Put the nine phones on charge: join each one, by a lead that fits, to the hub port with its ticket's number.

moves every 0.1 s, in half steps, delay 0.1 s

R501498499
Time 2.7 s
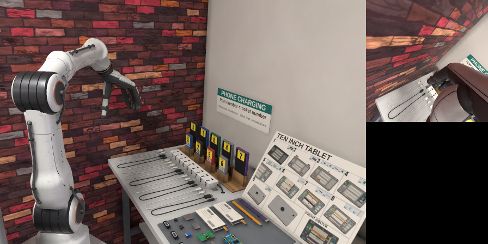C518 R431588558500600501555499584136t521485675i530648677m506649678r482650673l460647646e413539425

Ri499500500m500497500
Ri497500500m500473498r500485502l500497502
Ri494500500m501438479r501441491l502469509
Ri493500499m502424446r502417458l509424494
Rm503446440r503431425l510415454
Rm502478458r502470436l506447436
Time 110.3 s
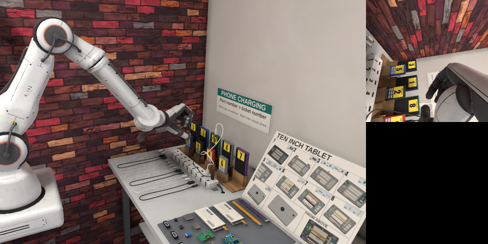C518 R510612556573563526502461592006t525547655i525587657m509562605r486557594l470556585e406508470

R462528469525540531500
R460528468526542530500
R460528468524542529500
R461530466523542526500
R459532465523544526500
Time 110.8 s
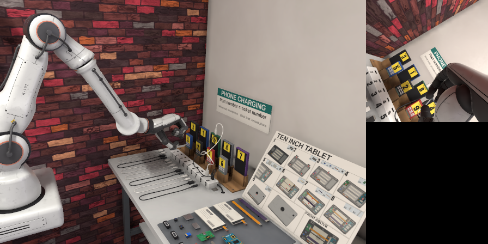C518 R498621547559578518550446567006t525547655i525587657m509562605r486557594l470556585e398505471

R458532467523544526500
R462532469524546525500
R471532474522548524500
R481534481522548522500
R497534491523548520500
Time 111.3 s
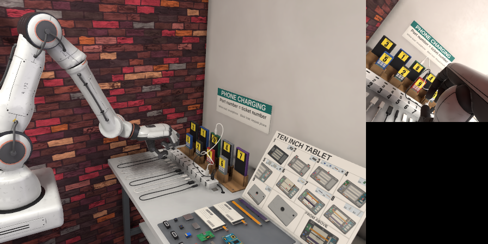C518 R490630540548586515581450531006t525547655i525587657m509562605r486557594l470556585e395505474

R508534496522548518500t499503500i500497500
R513532500522550518500t500505497i501495497m500500499r500500498l500500499
R515532501522550516500t500502500i500498500m500501500r500499500l501500500
R514530502523550514500t501505497i501494497m500500498r500500498l500500499
R514530502523548514500t500499501i500500501m500500501r500500501l500500501
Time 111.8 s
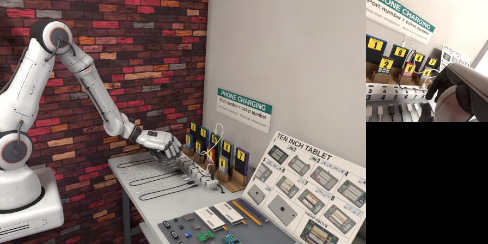C518 R492639539540590516591463481001t524550654i526584656m509562605r486557593l470556584e398509483

R514528502525550514500m500500501
R514528502525550514500
R512526502523548514500
R513526500525548514500
R513524500525548513500
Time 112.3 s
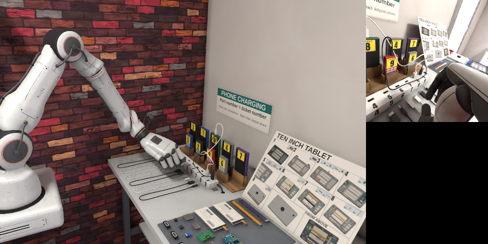C518 R495647540536591520575485435001t524550655i526584656m509562605r486557594l469556585e404516492

R512524502523544512500
R508536501520536511500
R507542498514526509500
R503528497509514505500
R501506498
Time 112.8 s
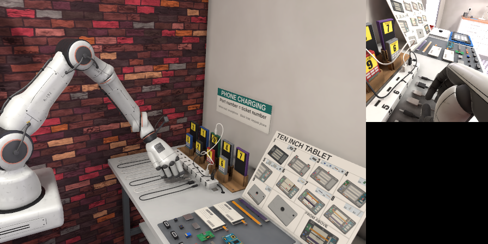C518 R498657541535590525549505413001t524550655i526584656m509562605r486557594l469556585e410523498

hold
R499498497
R501502498
R510512503
R517522506
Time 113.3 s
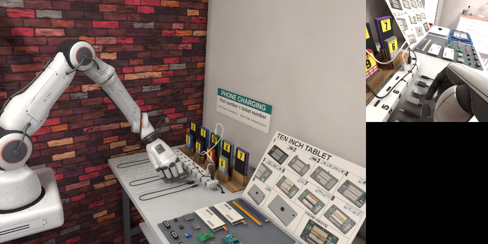C518 R499658542535590525549506413001t524550655i526584656m509562605r486557594l469556585e412525499

R514524502500498500500
R503518499
R499508497
hold
Ri499501501
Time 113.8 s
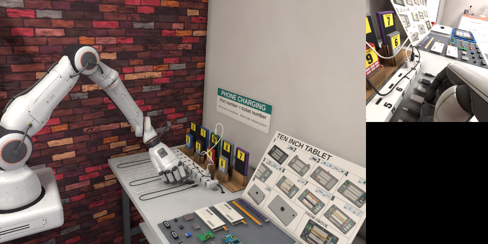C518 R501662542535590526549506413001t525550655i526583656m509562605r486557594l469556585e414528500

Rt500503500i500498501
Rt500505500i500496501
hold
Rt500504500i500495500
Rt500503500i500495500
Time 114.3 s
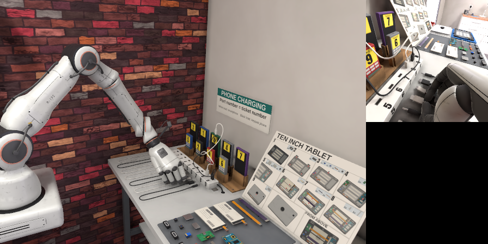C518 R501662542535590525549505413000t525554655i526580657m509562605r486557594l469556585e414528500

Rt500503500
Rt500504500i501496500
Rt500501499i500498499l501500499
Rt500503498i501496498m500500498r500500497l501500498
Rt500504498i501495498m500500496r500500496l501500496
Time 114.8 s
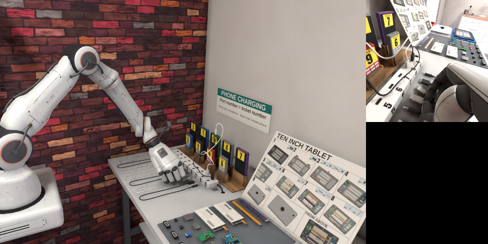C518 R501662542535590526549506413000t525557654i526577656m509562605r486557593l470556584e414528500

R498500499t500505498i501495498m500500495r500500496
R498492499i500494498m500500495r500500496l500500496
R498480499t501506497i501494497m500500496r500501496l500501497
R499466497t501507496i501493496m500500496l500501497
R499458497m500500496r500501496l501501497
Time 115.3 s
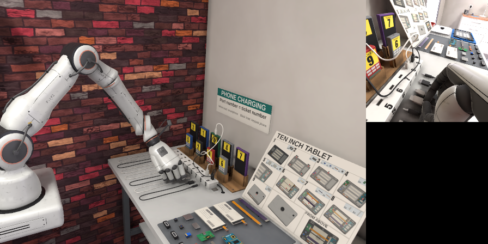C518 R501660542535590526549506413000t525556655i527576657m509562598r486557587l470556579e413527500

R499470497t501506497i501495497m500500496r500501496l501501497
Rm500500496r500501496l501501497
Rm500501496r499501497l500501497
R501498498m500501497r499501497
Rm500502498r499502498l500501498
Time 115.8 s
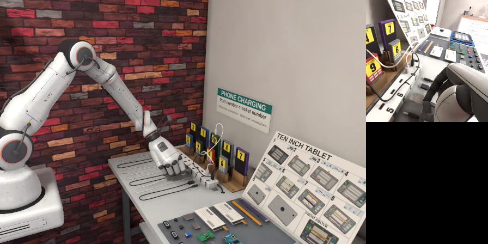C518 R500655542534590526549506413000t525556655i527576657m509563591r486559582l470558574e411524498

R496490494m500501498r500502498l500501499
R470458482499494497500
R444420467496486494500
R433400461496482492500i501494497r499501499
R437398462498482493500t501508496i501493496
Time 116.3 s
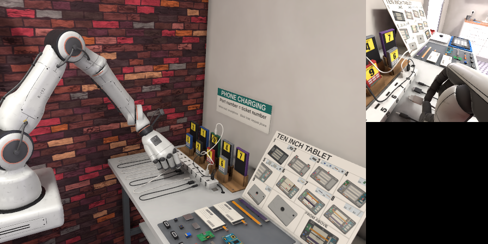C518 R493644538536590526555503417000t525556655i527576657m509564589r486560580l469559573e405516492

R444396465501484492500t501509496i501492496
R454390468504486489500t501510495i502491495
R463384471507488485500t501511494i502490494
R472380476510488482500t502512493i503488493
R479380481511488480500
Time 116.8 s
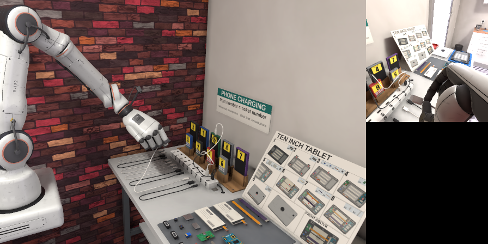C518 R480614530542584535566499425000t524557655i526576657m509564589r485561580l469559573e383500467

R485380482511488478500
R490378484506486475500
R497378484499482470500
R502380486490478465500
R509382486484476459500
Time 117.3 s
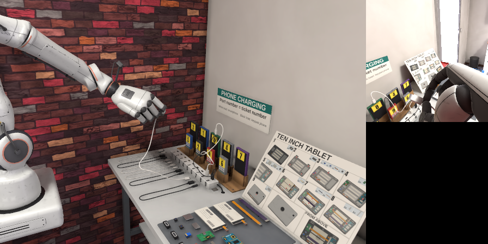C518 R478581526554571546575485436000t525556655i529575657m509564589r485561580l469559573e365498441

R513388487476476456500
R514400488470478457500
R516412490466482455500
R516428490464484457500
R514440490461486458500
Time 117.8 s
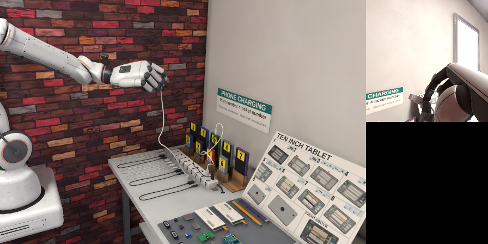C518 R481553523570559541571442461000t525556655i529575657m509564589r485561580l469559573e356501429

R512448489459488459500
R511458491458488461500
R511466491457490463500
R512470489455492464500
R510474489454494466500
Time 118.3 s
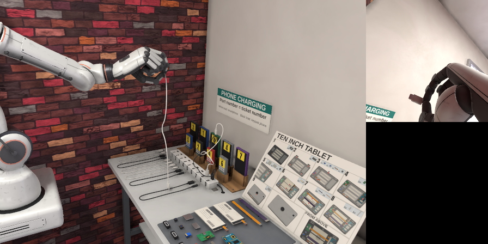C518 R485540520585545527547412499000t525556655i529575657m509564589r485561580l469559573e351502429

R509480490454494466500t502513493i499489493
R509484490454494466500
R509486490456494469500
R508486488454494468500
R508488488454496468500
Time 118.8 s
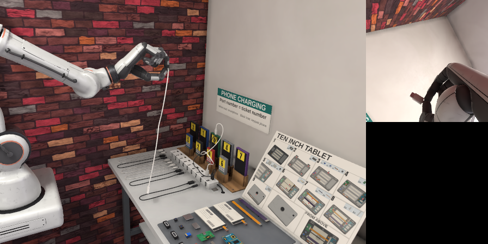C518 R488534517596524515515412546000t524557655i526575656m509564589r485561580l469559573e348502433

R508488490453496470500
R509488490453496470500
R510488489453496470500
R509494490451496469500
R511498491451496471500
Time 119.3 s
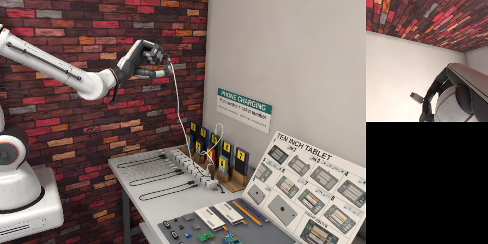C518 R491530514599500511491441580000t524557655i526575656m509564589r485561580l469559573e346502438

R513512494450494473500
R515528494451494477500
R519560500453492489500
R525590508458490499500
R537606516465490505500
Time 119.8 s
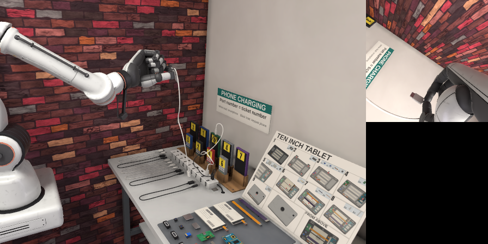C518 R495539514598490519479481596000t524557655i526575656m509564589r485561580l469559573e349500443

R549602523473490510500
R563592531481490513500
R572586536486492512500
R571588540489492513500
R563594540491492514500
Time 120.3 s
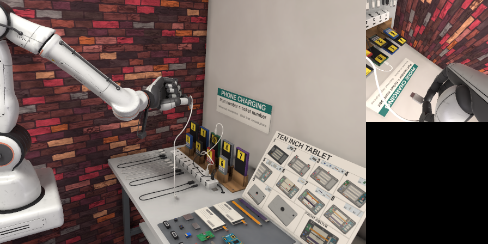C518 R511566523596503528472499596000t524557655i526575656m509564589r485561580l469559573e376498451

R546600534493492515500
R530606531492494516500
R516610528494494517500
R507612530496494518500
R501614530496496518500
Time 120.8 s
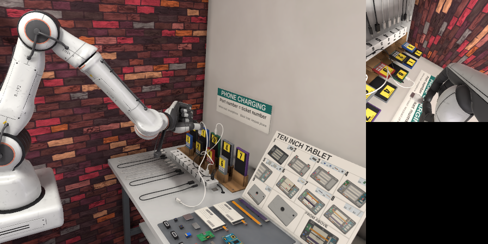C518 R521596532592519533466502594000t524557655i526575656m509564589r485561580l469559573e403504459

R499612529494496517500
R492612531494494517500
R491608535495494515500
R501594534496496511500
R518578529498496508500
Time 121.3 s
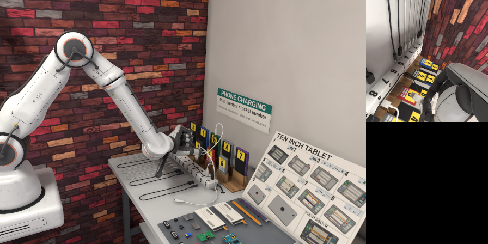C518 R521630542587534536461501592000t524557655i526575656m509564589r485561580l469559573e425519469

R528558524
R532540519
R520518511
hold
hold
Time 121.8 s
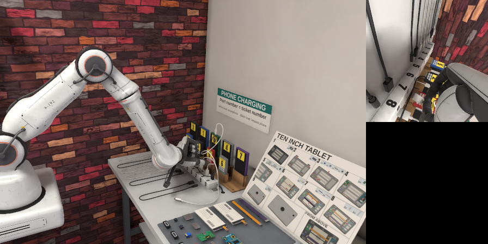C518 R527641547586536537460501592000t524557655i526575656m509564589r485561580l469559573e433527473

Rt501509495i501492496l500500499
Rt501506497i501495498
R501496498
Rl501500500
hold
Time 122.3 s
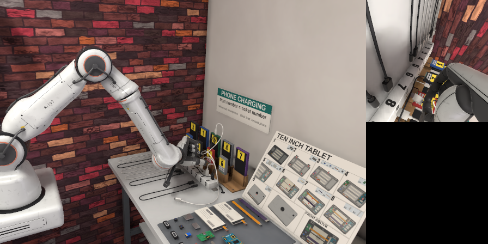C518 R527640547586536537460501592000t524556655i527575657m509564589r485561579l468559572e433527473

R498496499
hold
hold
hold
R502504501495498496500
R505510504490496492500
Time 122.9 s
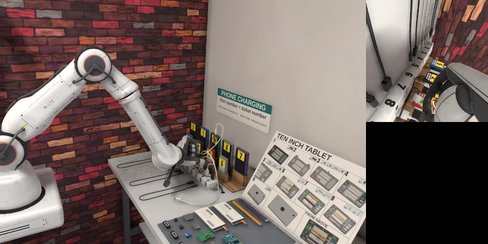C518 R527640547586535537460502591000t524556655i527575657m509564589r485561579l468559572e433527473

R505512504492496493500
R502508501
R499506497498498499500
R499504497
hold
